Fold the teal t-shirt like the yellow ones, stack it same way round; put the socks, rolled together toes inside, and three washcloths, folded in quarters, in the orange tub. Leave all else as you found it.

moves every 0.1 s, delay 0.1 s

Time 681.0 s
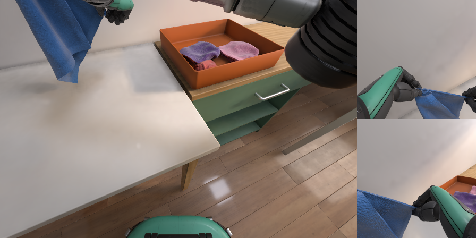C554 R450522361438562548548481586000t512542625i522552626m502551626r488547622l473549609e549510292 L428486348482590540538544419000t515458626i521445627m501448627r487453622l472451609e394480245 E500532

R503499501
R501500501500500500500
hold
hold
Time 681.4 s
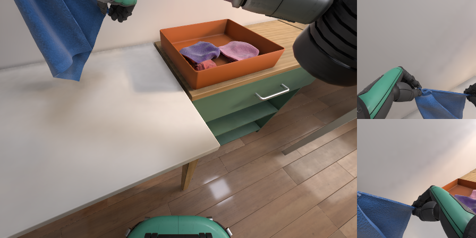C554 R452521361439564547545479587000t512543625i522551626m502551626r488547622l473549609e550509292 L428486348483590540536544418000t515458626i521445627m501448627r487453622l472451609e393480245 E500532

hold
hold
hold
hold
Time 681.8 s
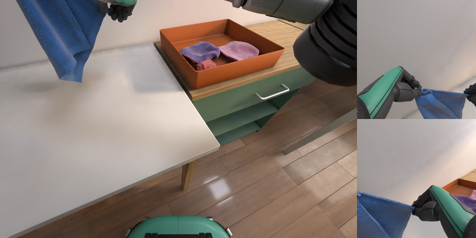C554 R452521361439564547545479587000t512543625i522551626m502551626r488547622l473549609e550509292 L427486348483590540536544418000t515458626i521445627m501448627r487453622l472451609e393480244 E500532

hold
hold
hold
hold
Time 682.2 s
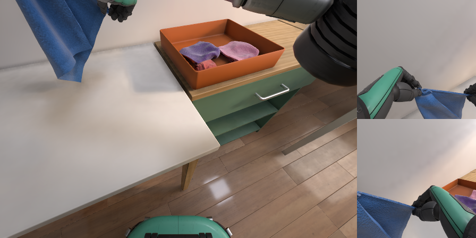C554 R452521361439564547545479587000t512543625i522551626m502551626r488547622l473549609e550509292 L427486348483590540536544418000t515458626i521445627m501448627r487453622l472451609e393480244 E500532

R504500499500500498500 L503499498500503501500
R508498497500499497500 L505500497500506501500
R510497496500498496500 L506500497499508500500
R511496495500498496500 L507500496499508500500
